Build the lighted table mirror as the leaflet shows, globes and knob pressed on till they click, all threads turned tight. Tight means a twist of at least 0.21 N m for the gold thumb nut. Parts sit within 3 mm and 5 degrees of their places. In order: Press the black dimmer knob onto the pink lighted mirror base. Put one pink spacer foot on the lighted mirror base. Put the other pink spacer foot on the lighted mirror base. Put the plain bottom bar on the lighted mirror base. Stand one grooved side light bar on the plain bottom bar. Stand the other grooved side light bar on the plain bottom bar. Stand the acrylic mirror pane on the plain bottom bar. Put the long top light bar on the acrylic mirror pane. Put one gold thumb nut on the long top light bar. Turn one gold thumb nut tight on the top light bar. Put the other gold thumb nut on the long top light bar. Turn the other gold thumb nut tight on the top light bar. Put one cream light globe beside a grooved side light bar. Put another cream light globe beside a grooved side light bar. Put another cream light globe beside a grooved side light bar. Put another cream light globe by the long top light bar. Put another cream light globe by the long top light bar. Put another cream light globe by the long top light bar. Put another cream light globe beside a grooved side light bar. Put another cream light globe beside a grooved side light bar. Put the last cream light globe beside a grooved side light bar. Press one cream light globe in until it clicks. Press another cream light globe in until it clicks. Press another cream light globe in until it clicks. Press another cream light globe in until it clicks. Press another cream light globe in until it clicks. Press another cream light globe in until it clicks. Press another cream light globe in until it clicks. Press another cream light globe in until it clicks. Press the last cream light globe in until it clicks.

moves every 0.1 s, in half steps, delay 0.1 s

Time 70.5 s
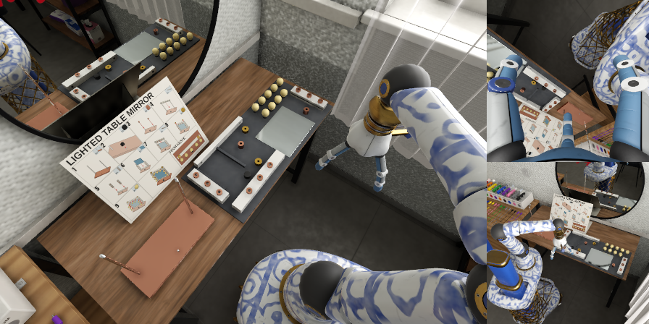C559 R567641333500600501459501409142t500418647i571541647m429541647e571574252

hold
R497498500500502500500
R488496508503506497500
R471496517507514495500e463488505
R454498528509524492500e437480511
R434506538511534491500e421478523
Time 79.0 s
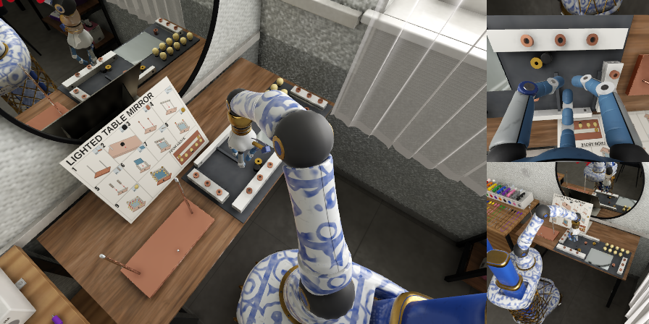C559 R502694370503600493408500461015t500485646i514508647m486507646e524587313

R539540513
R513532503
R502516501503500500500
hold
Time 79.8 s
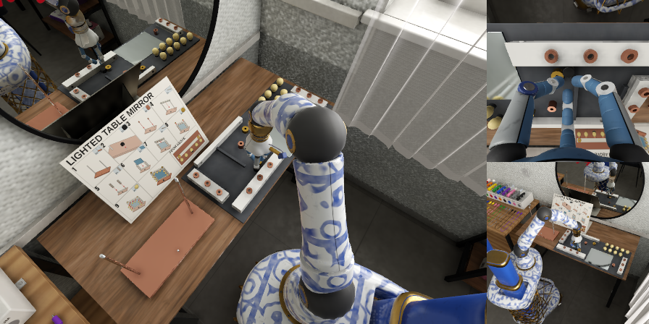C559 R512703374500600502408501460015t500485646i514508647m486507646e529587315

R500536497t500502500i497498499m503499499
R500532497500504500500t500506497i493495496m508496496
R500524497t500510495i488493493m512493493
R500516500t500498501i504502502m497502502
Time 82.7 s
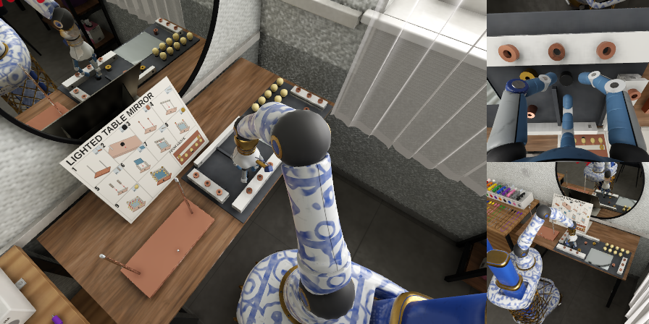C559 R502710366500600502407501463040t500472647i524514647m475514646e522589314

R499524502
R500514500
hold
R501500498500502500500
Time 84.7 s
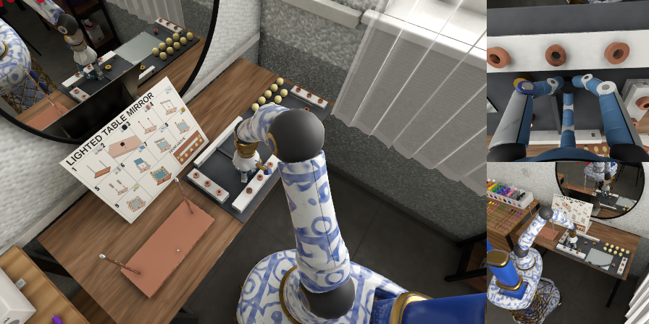C559 R502715367500600502407501464018t500484645i514508646m484510646e521592317

R495464493
R488456484498500499500
R470456458496500499500
R453460429494500498500t500531479i461479463m538476463
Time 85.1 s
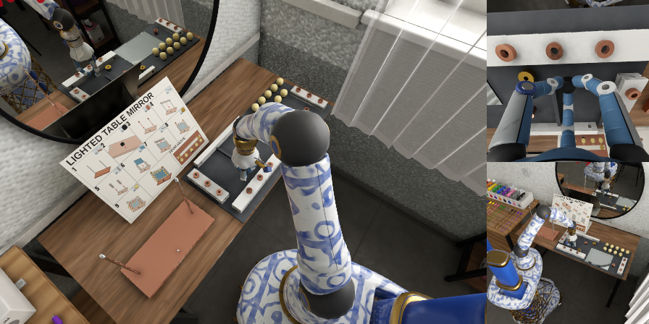C559 R500708365500600502407501464018t500484645i514508646m484510646e522588313

R444468403494500498500
R442476390494500498500
R445480384494500498500
R444482382497500497500
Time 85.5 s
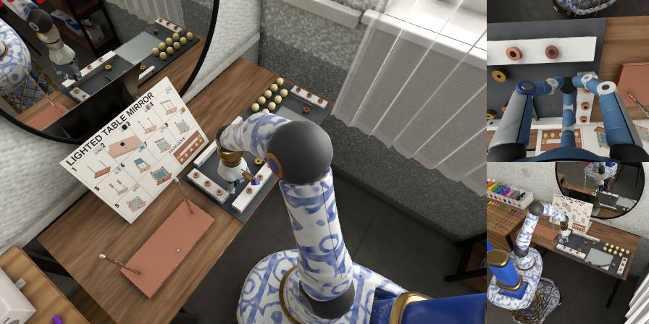C559 R488701344502600498407501464018t500485645i514508646m484510646e519580298

R440484383504498498500
R435484387510498501500
R421488396509496505500
R411492408506496505500
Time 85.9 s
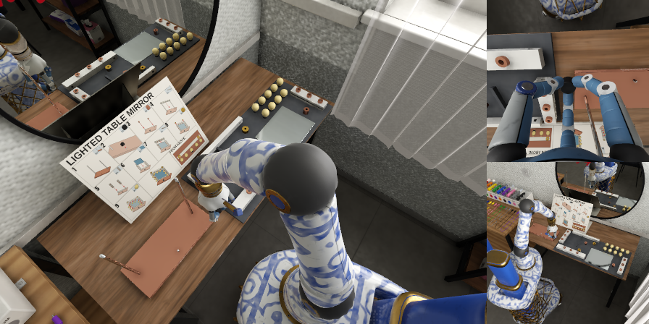C559 R477698323502600502407503463018t500485645i514508646m484510646e517576287

R400498417500496503500
R399504424496498502500
R411518435495498503500
R430530446495498503500
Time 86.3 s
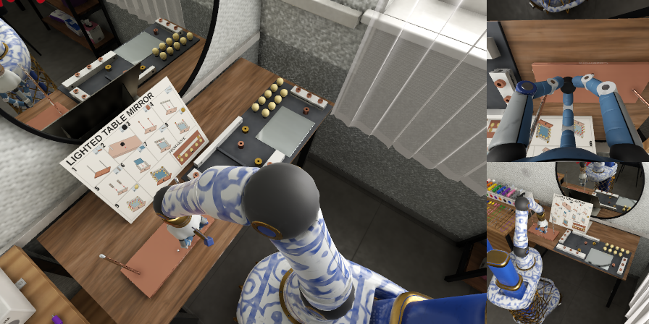C559 R457697305500600504408501461018t500485645i514508646m484510646e509578282

R460536467
R483534485
R497520497i461480463m539476462
hold
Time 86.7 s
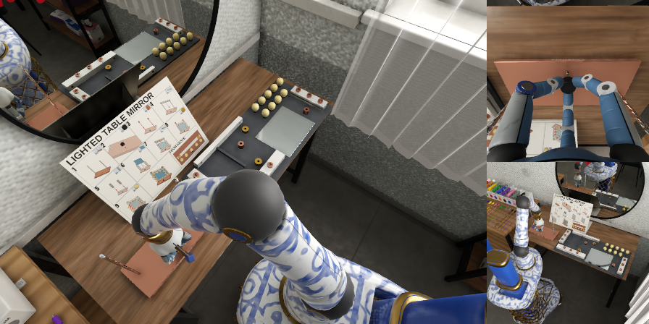C559 R446704297499600501408500460018t500485645i514508646m484510646e500582282

hold
hold
R503512500
R504522498503498500500
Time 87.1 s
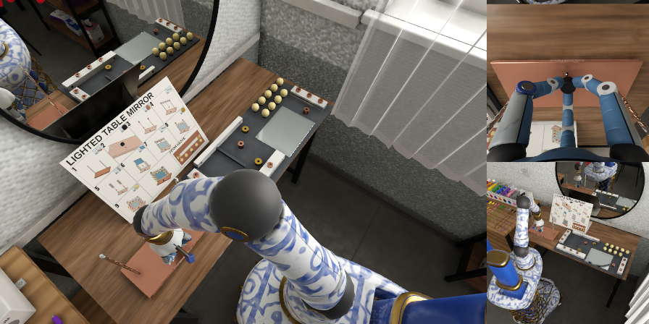C559 R446705297498600501408499460018t500485645i514509646m484510646e499583283

R504524498
R503520500
R502514501502492501500
R502508501502478501500
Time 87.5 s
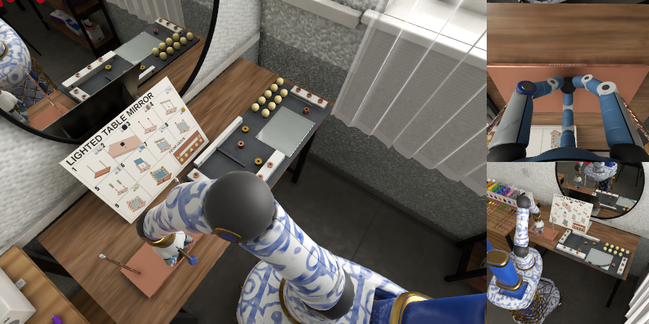C559 R447709297499600502409500459018t500485645i514509646m484510646e497584283

R502504501500448500500
R500504503498420499500
R500504503498406499500
R500504503499410502500
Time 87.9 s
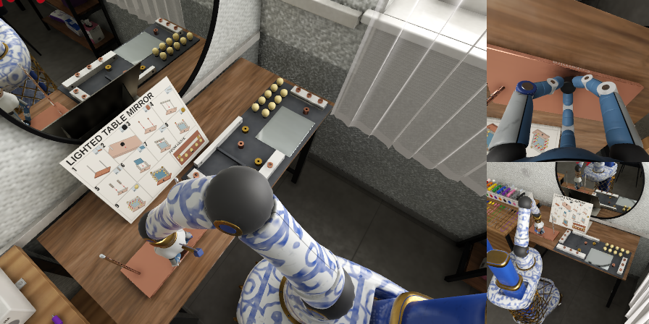C559 R447711298498600502434501425018t500485645i514509646m484510646e498586288

R502502501499442502500
hold
hold
R500500500
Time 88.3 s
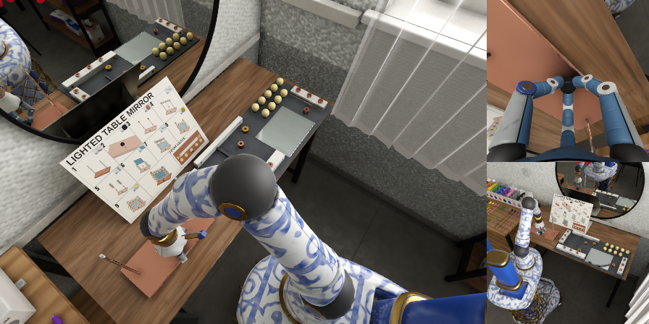C559 R447711298498600501464500407018t500485645i513509646m484510646e499586291

R500500500500496500500
R502504501500476500500
R503508503499458502500i461479463m540476461
R502512504499456502500
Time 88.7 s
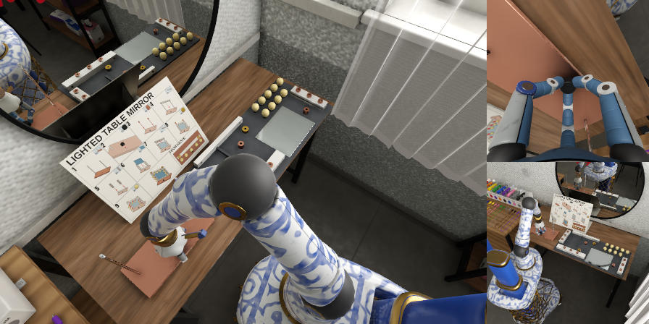C559 R447712298498600501474501403018t500485645i513509646m484510646e499587293

R502512501500466500500
R502516501500478500500
R502520501500486500500
R502524501t500532477i462476463m540477463
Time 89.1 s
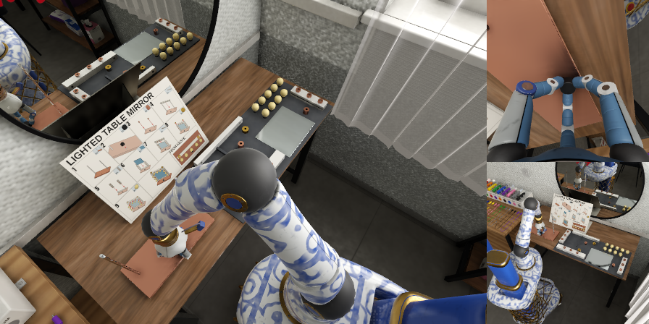C559 R447713298497600501495500400018t500485645i513509645m483509646e499588295

R500528500
hold
hold
R502516501
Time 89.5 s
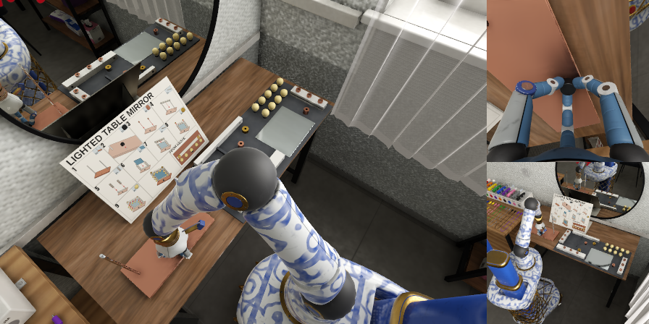C559 R447713298496600501498501400018t500485644i512510645m482509645e499588295

R502508501
R500502500
R500496500
hold
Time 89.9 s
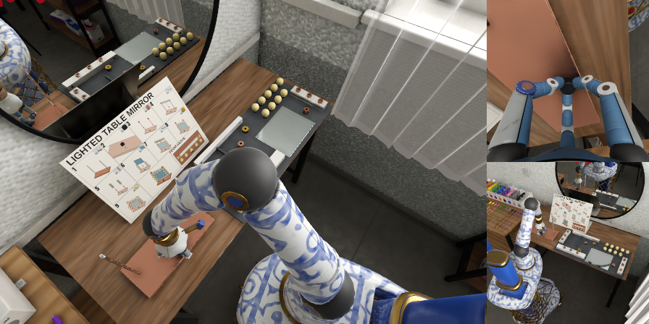C559 R447713298497600501498500400018t500485645i512509645m482509646e500588295

hold
Rt500525485i469481475m534482475
Rt500509496i488493494m513493494
Rt500499500i500500501m500500501
Ri501500500m499500500
Rt500499499i501500499m499500499
Rt500499499i501501499m499500499
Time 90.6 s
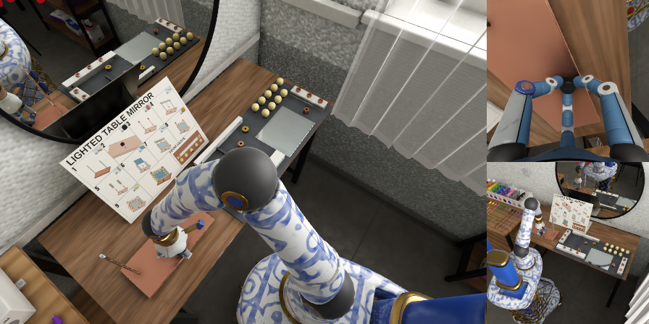C559 R447712298497600501498501400023t500482645i515511647m480510647e499587295

Rt500497499i502501499m498501499
Rt500497500
Rt500498500
Rt500498501i504501500
R500496500t500495502i506502501m498502501
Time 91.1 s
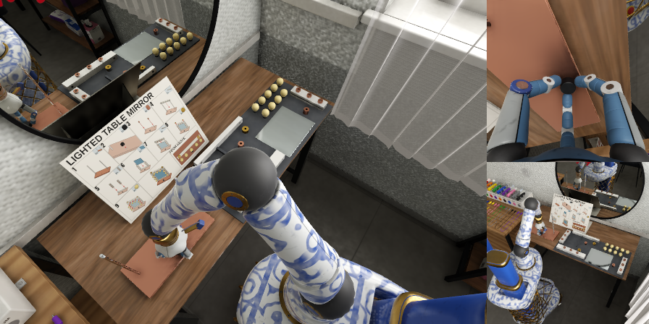C559 R447713298497600501498501400028t500479645i516512645m478511646e499587295

R500484500t500494502i507502501
R502470501i504501501
R508458507501504498500
R520452517503508497500
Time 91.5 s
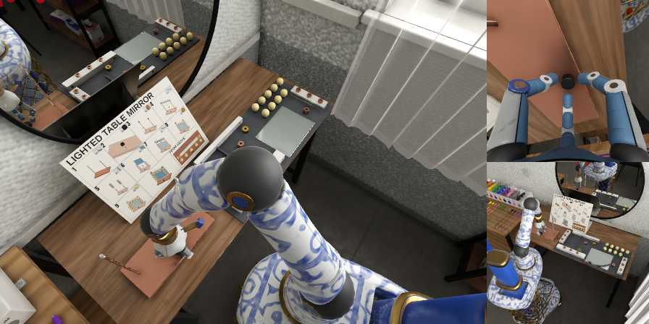C559 R448707299497600501497501400037t500474647i523513646m477513647e503585293

R548452537508522494500
R578456560514536491500
R596464576516548490500
R603472586518556489500
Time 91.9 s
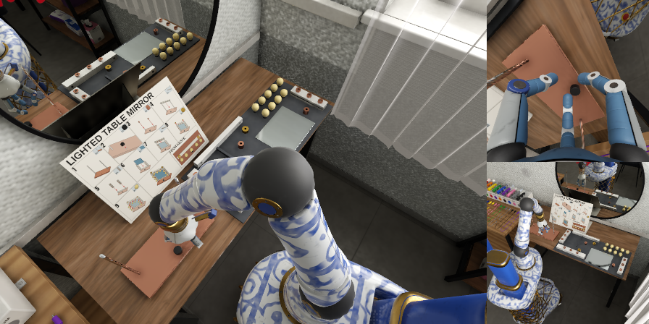C559 R462698310503600509474509404037t500473647i523513647m477513647e513578288

R596478600519564490500
R581482614522570493500
R565488626520576496500
R551494633518578500500
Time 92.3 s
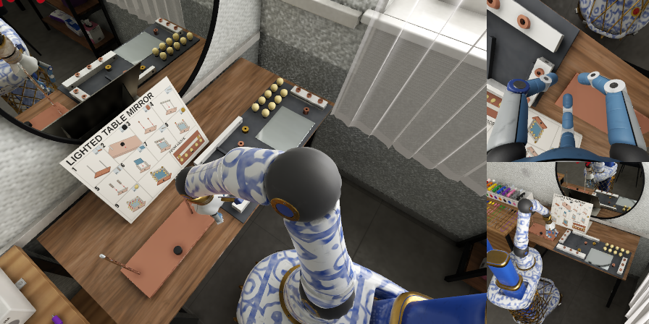C559 R480694333513598517433522429037t500473647i523513647m477513647e518576288

R544498640514580502500
R542498643509580505500
R539500643502582510500
R536502644499580513500
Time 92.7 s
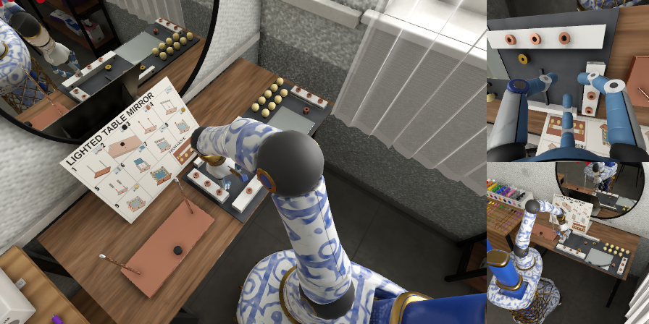C559 R489693361518598512404521479037t500473647i523513647m477513647e515583302

R530506644497576519500
R527510641496570523500
R528518629499558523500
R525526608501544520500
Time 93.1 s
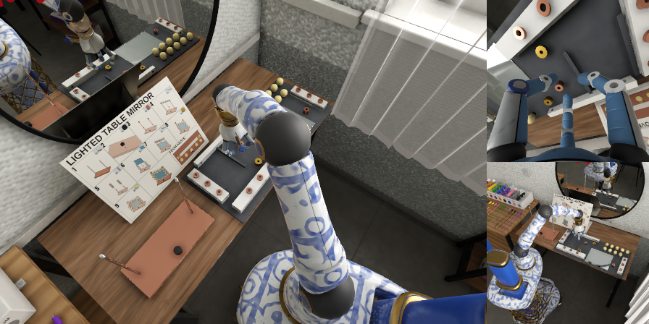C559 R495695389508600502404507528037t500473647i523513647m477513647e517597321

R516532570502526515500
R508534534503512508500
R502522510503504503500
hold
